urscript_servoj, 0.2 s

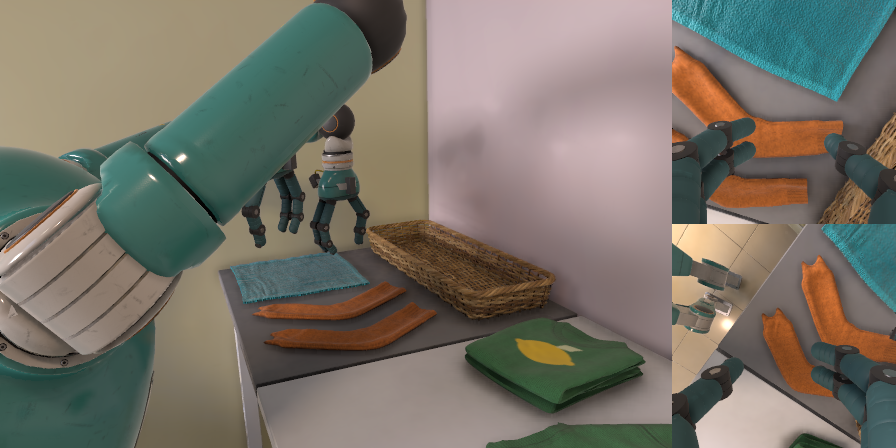R joints 153 35 -92 98 123 -77 62, 394 90 975, 3 5 -100, 89 46 5, 58, tips 0 -44 146, 12 31 147, -12 31 147. L joints 121 62 -78 87 -79 92 59, 574 177 899, 0 0 -100, 99 11 0, 59, tips 0 44 146, 12 -32 147, -12 -32 147. Torso joints 352. Base. Camera 52 -648 1181, 51 82 -24, 84 -54 -6
servoj([2.6754, 0.6138, -1.5972, 1.7053, 2.1437, -1.3411, 1.0794]) # right
rq_move(138) # right
set_thumb([0.000, -0.044, 0.146]) # right
set_index([0.012, 0.031, 0.147]) # right
set_middle([-0.012, 0.031, 0.147]) # right
servoj([2.1184, 1.0884, -1.3664, 1.5259, -1.3801, 1.6123, 1.0256]) # left
rq_move(136) # left
set_thumb([0.000, 0.044, 0.146]) # left
set_index([0.012, -0.032, 0.147]) # left
set_middle([-0.012, -0.032, 0.147]) # left
set_torso([0.352])
set_base([0.000, 0.000, 0.0000])

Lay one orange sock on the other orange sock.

servoj([2.6786, 0.5705, -1.6493, 1.6931, 2.1277, -1.2729, 1.3175]) # right
rq_move(169) # right
set_thumb([0.000, -0.033, 0.146]) # right
set_index([0.012, 0.026, 0.147]) # right
set_middle([-0.012, 0.026, 0.147]) # right
servoj([2.1226, 1.0378, -1.3709, 1.4548, -1.3879, 1.6138, 1.0221]) # left
rq_move(167) # left
set_thumb([0.000, 0.034, 0.146]) # left
set_index([0.012, -0.026, 0.147]) # left
set_middle([-0.012, -0.026, 0.147]) # left
